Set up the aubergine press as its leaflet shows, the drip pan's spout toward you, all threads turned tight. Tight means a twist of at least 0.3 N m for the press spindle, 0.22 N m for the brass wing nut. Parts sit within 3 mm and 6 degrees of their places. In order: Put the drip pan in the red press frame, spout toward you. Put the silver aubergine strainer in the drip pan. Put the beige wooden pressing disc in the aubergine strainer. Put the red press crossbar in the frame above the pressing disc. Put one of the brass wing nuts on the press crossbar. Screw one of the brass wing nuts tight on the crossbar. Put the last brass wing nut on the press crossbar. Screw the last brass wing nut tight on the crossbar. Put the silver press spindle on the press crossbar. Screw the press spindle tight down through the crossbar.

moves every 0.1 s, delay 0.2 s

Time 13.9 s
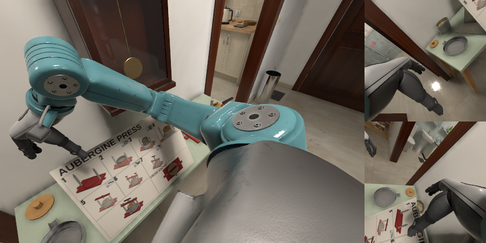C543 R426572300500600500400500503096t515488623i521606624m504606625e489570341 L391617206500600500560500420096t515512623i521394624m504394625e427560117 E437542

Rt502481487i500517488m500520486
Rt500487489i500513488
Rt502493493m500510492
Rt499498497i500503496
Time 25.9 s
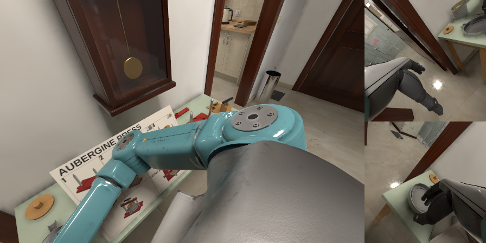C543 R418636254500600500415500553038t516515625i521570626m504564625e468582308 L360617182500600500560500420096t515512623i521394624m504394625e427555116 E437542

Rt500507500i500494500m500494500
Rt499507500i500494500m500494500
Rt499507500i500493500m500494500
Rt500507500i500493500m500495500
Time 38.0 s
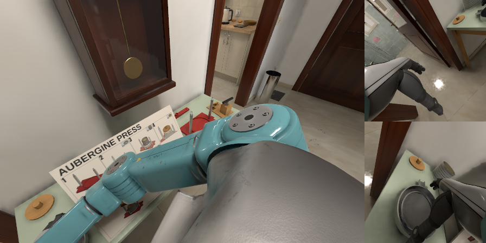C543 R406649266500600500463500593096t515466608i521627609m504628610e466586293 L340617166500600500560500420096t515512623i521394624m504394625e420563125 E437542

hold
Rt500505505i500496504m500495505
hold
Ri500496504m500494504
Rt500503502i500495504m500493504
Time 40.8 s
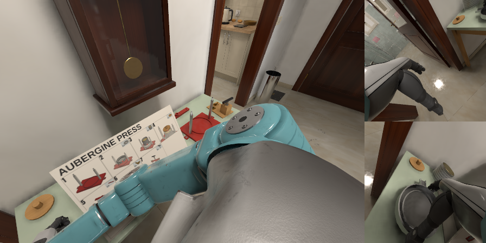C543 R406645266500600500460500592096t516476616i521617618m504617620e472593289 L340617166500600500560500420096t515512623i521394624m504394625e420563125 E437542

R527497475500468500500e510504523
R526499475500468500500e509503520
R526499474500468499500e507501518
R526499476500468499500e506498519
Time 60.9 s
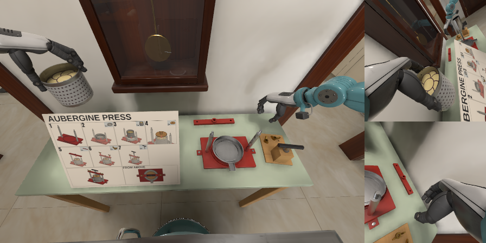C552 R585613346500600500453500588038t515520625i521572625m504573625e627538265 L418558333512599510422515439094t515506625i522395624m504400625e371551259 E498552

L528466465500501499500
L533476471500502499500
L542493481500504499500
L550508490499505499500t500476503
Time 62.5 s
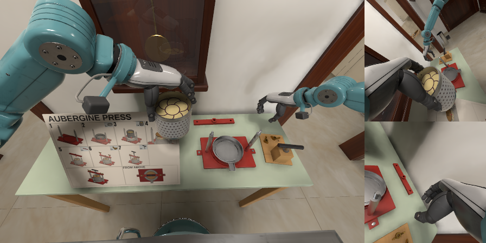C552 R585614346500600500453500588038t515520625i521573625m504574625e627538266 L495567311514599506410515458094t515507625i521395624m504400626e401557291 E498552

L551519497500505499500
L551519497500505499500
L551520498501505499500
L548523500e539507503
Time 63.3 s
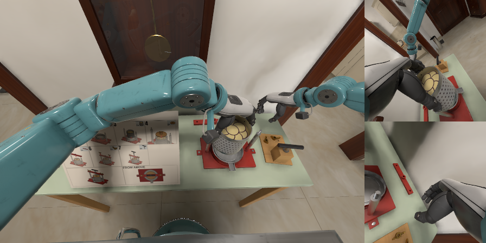C552 R585614346500600500453500588038t515520625i521573625m504574625e627538266 L537587310514599505407515467094t515507625i521395624m504400626e437565299 E498552

L513549520501491500500
L511547520501493500500e510514492
L509542518500494500500e509503497
L507533515500495499500e508496501
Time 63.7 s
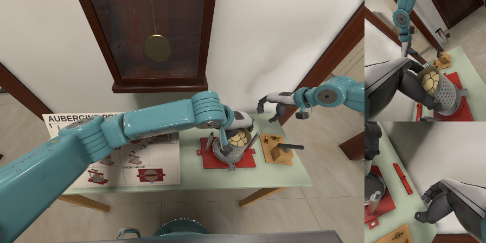C552 R585613346500600500453500588038t515520625i521573625m504574625e627538266 L545608317513599507412515455094t515507625i521395624m504400626e445574294 E498552

L505524512501496499500e507497501
L502514509501497500500e505500500
L500505504e502501499
hold
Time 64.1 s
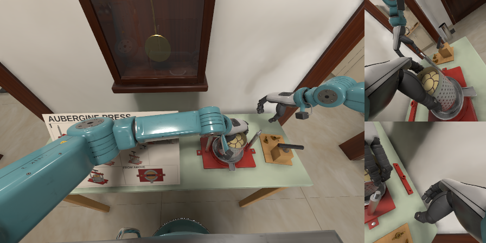C552 R585614346500600500453500588038t515520625i521573625m504574625e627538266 L548621322513599508415515450094t515507625i521395625m504400626e448575294 E498552

hold
hold
hold
hold
hold
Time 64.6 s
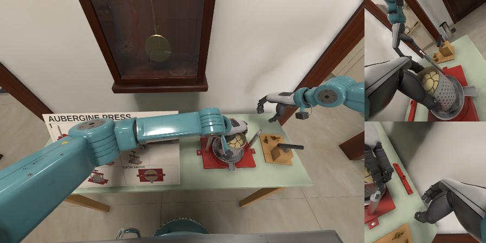C552 R585614346500600500453500588038t515520625i521573625m504574625e627538266 L548622323513599508415515449094t515507625i521395625m504400626e449575293 E498552

L500506500500500499500t499477503m501512501
L501513501499500498500
L500514501
L500509500
L500506500
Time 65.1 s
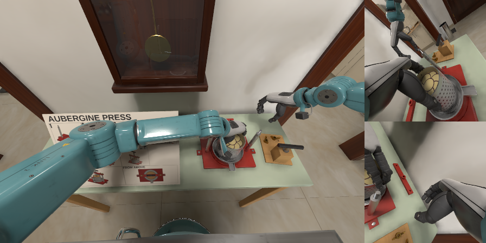C552 R585614346500600500453500588038t515520625i521573625m504574625e627538266 L548625323514599508416516449094t514507624i521396625m504401626e449577293 E498552

L500505500
hold
L499502500
hold
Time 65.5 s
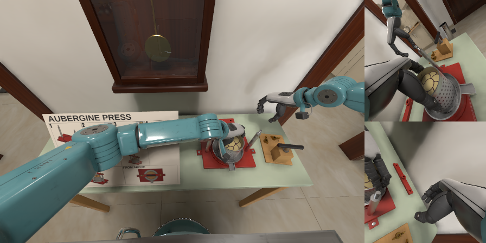C552 R585614346500600500453500588038t515520625i521573625m504574625e627538266 L548629323515599507416516449094t514507624i521396625m504401626e450578292 E498552

hold
hold
Lt501477503
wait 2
L500502500t500489502i499509502m500506500
Lt499500500i500501500m500500501
Lt500501500i500499500m500499500
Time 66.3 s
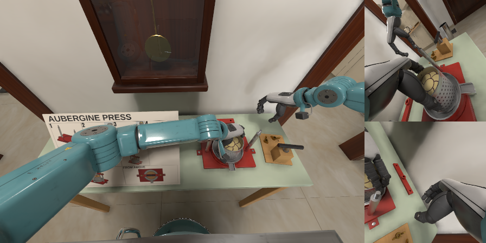C552 R585614346500600500453500588038t515520625i521573625m504574625e627538266 L548629323515599508416517449094t514507624i521396625m504401626e449579291 E498552

Lt500501500i500498500m500498500
Li500499500m500498500
Lt500499500i500499500m500497500
Lt501504498i500495498m500494498
Lt501505497i500495497
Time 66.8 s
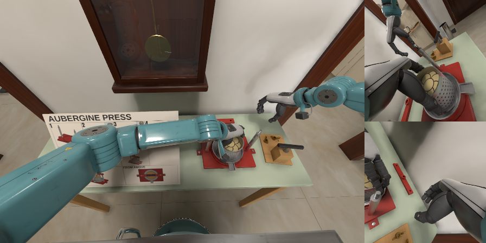C552 R585614346500600500453500588038t515520625i521573625m504574625e627538266 L548629323515599508416517449096t514512623i521392623m504398627e449579291 E498552

Lt501505498m500496498
Lt501501500i500501500
hold
Li500500499
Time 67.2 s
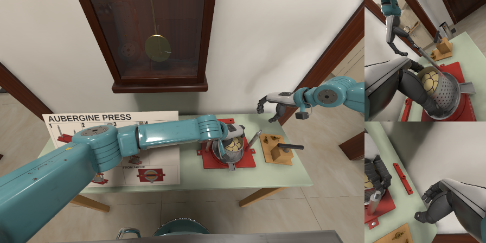C552 R585614346500600500453500588038t515520625i521573625m504574625e627538266 L548630323515599507416516449096t515516621i521390622m504392625e450579291 E498552

Li500499498
Li500498498
Li500498497
L500493500t500494502i500502501m500506501
L500479500t500489503i500502501m500512501
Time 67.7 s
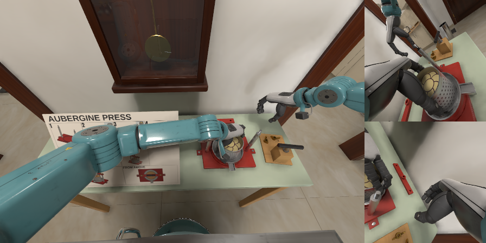C552 R585614346500600500453500588038t515520625i521573625m504574625e627538266 L548629323515599507416516449096t516515622i521392623m504391624e450579291 E498552

L495466499500499500500t500489502i500499500m500511501e491485510
L487460498500497500500i500499499m500511500e484483512
L477459497499495500500t499492500m500512500
L467461496499493501500t499489500m500512500
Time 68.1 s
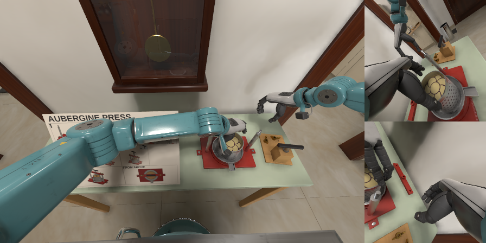C552 R585614346500600500453500588038t515520625i521573625m504574625e627538266 L547622323515599508416516448094t516506624i521392623m504402625e448576294 E498552

L461463495499492501500t500488500m500512500
L458465495499492501500t500488500m500512500
L456467495499493502500t500488500m500511500
L454469496499493502500t500489500m500505500e464482501
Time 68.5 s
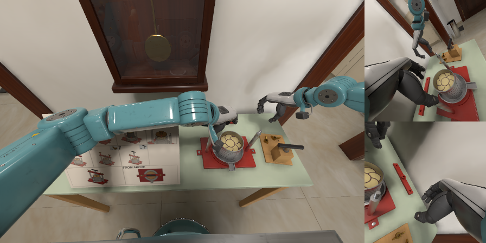C552 R585613346500600500453500588038t515520625i521573625m504574625e627538266 L532603321514599508422516439070t515492624i521395624m504418625e436570297 E498552

L453471497499494502500t500501500i500501500m501500500
L453471497498495502500t500496499i500508502m500502499
L453471497498495502500t500501500i500501501m500502500
L453471498499494501500t500498500i501502499
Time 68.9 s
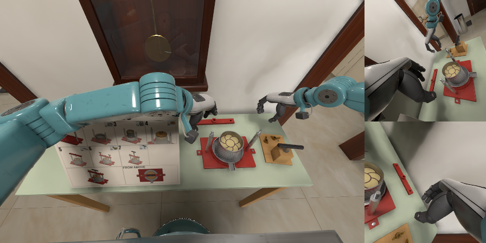C552 R585613346500600500453500588038t515520625i521573625m504574625e627538266 L512590320511599509428514432057t515484624i521399626m504425625e420564297 E498552

L452473498499494501500t500498500i501504498
L450476499498495502500i500507499
L448481501498495502500t500497500i500509499e459483478
L447486503499495501500i500512500e457485472
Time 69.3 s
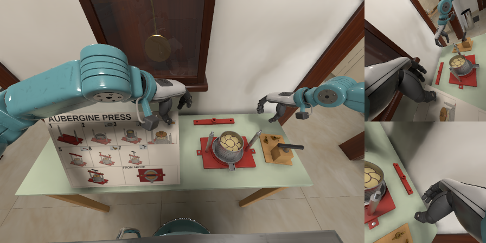C552 R585614346500600500453500588038t515520625i521573625m504574625e627538266 L492578319509599508434512426049t515481624i521407626m504427625e404557293 E498552

L446490504499496501500i500512500
L445493504499496501500i500512500
L445494505499496500500t500494499i500503500m500503499
L446495505499496500500t501484497i500507499m500506499
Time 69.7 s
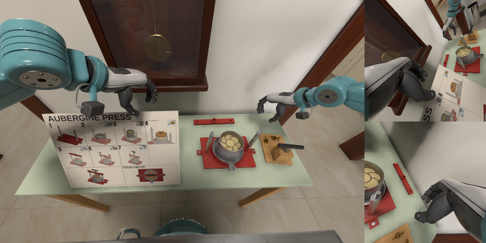C552 R585613346500600500453500588038t515520625i521573625m504574625e627538265 L469572320507599507439510422040t515479624i521420625m504427625e386551281 E498552

L446495506500496501500t500501500i500504500m500499500
L445496506500496501500m500497501
L445497508499495501500
L446500510499494500500m500499500
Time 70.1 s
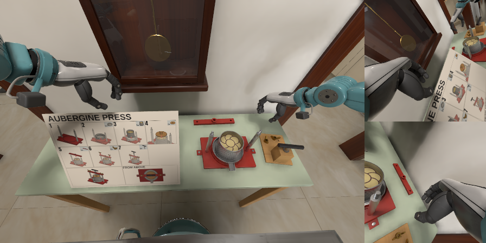C552 R585613346500600500453500588038t515520625i521573625m504574625e627538265 L449570322506600507443510419026t516470623i521427625m504431625e372548263 E498552

L447503513500493500500
L447505515500492501500
L448507516500491501500
L449508517500490500500
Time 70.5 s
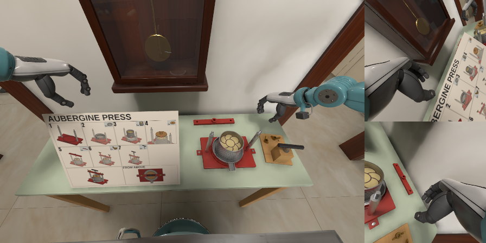C552 R585613346500600500453500588038t515520625i521573625m504574625e627538265 L423570327506600507451509413036t515478624i521428625m504427625e366544249 E498552

L449510517500490500500
L449513517499490501500
L453519517499488501500
L457527517499486501500
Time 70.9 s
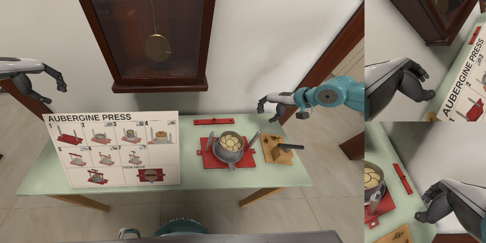C552 R585613346500600500453500588038t515520625i521573625m504574625e627538265 L401574334505600508464509407036t515478624i521428625m504427625e364542243 E498552

L462534516498485501500
L466539515498484501500e502506508
L468542515498484502500
L469542515498484502500
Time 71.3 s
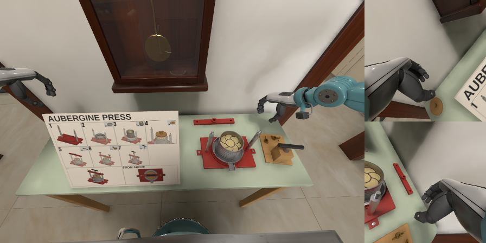C552 R585613346500600500453500588038t515520625i521573625m504574625e627538266 L383586341503600505483506402036t515478624i521428625m504427625e365545244 E498552

L470544515498484501500
L471545515498485500500
L473546516499486500500
L477547517499487501500
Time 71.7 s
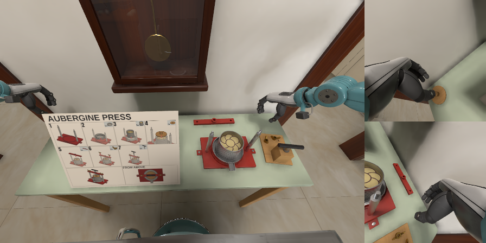C552 R585613346500600500453500588038t515520625i521573625m504574625e627538265 L369604347501600502506502400036t515478624i521428625m504427625e367549249 E498552

L482548517499490501500
L486547517500492501500
L490540514500494501500
L493530511500495501500
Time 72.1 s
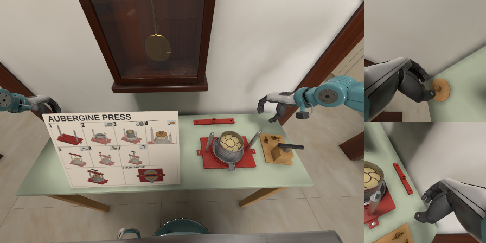C552 R585613346500600500453500588038t515520625i521573625m504574625e627538265 L359624354501600500523500403036t515478624i521428625m504427625e372559259 E498552

L496518507
L499508503
hold
hold
